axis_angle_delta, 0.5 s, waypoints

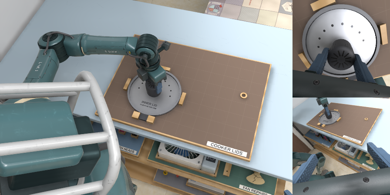R 301 -320 253, 39 76 -52, 89 -45 1, 110. L 458 188 73, 1 0 -100, -18 -98 0, 54. Base. Camera 56 -288 1013, 31 42 -85, 68 -72 -10

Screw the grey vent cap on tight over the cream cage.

right position: 0.0 0.0 0.0
left position: -0.1 0.0 -0.2; rotation: 0.01 0.01 -1.00 57.2; gripper: 4.4
base: 0.0 0.0 0.0
